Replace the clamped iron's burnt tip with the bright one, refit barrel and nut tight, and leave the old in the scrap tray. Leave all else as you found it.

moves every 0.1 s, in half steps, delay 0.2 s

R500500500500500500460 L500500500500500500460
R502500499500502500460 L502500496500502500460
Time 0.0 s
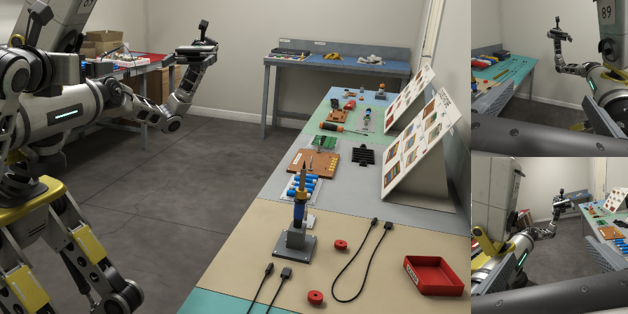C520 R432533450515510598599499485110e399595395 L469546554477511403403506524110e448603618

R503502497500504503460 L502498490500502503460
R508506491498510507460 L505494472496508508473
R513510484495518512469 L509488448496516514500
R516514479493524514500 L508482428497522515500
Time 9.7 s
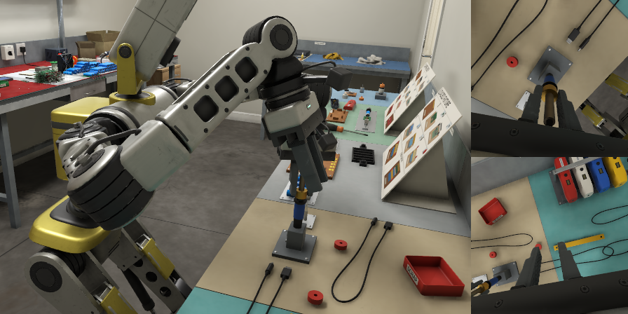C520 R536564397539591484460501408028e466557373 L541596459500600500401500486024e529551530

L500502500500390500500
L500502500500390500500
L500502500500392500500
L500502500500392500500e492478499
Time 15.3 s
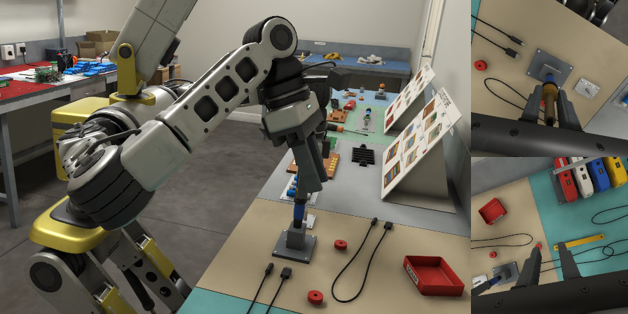C520 R536564397539591484460501408028e466557373 L541596459500600500497500600024e530555529

L499500498500386500500
L499500498500386500500
L499500498500386500500
L499500498500386500500
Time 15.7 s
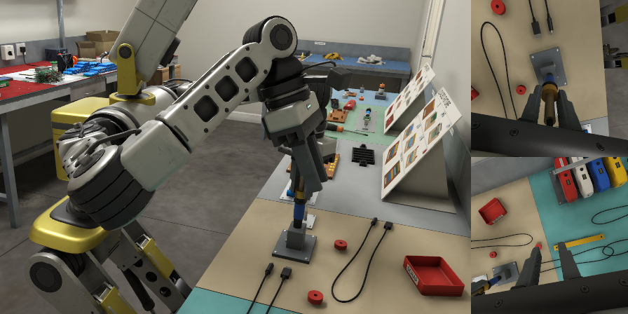C520 R536564397539591484460501408028e466557373 L541596459500600500424500565024e530553529

L500500497500388500500
L500500497500388500500
L502500499500386500500
L502500499500386500500
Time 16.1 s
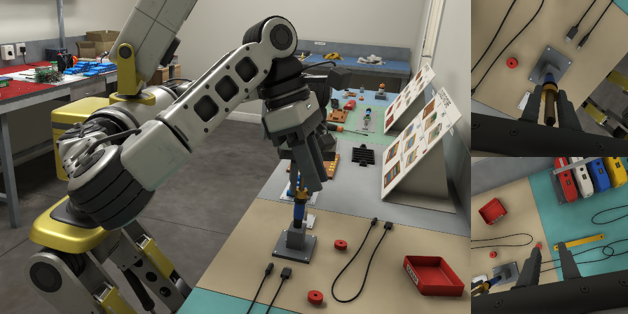C520 R536564397539591484460500408028e466557373 L541596459500600500401500489024e529551530

L502500499500386500500
L502502499500386500500
L502502499500386500500
L502502499502386499500
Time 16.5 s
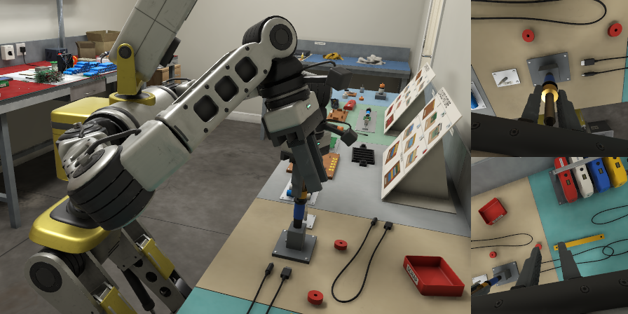C520 R536564397539591484460501408028e466557373 L541596459499600500441500419024e529549530

L502502499502386499500
L502502499500386500500
L502502499500386500500
L502502499502386499500
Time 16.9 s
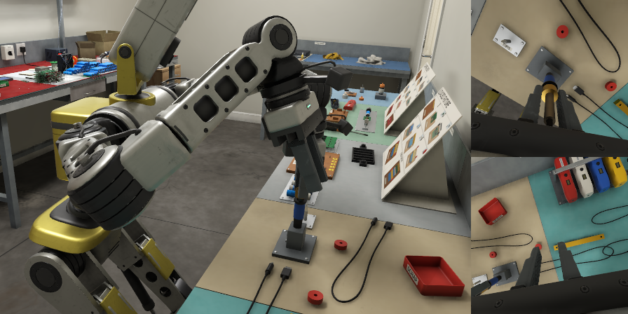C520 R536564397539591484460501408028e466557373 L541596459500600500520500402024e528546530

L502502499500386500500
L502502499500390500500e489476499
L500502500500404500500
L500502500500426500500
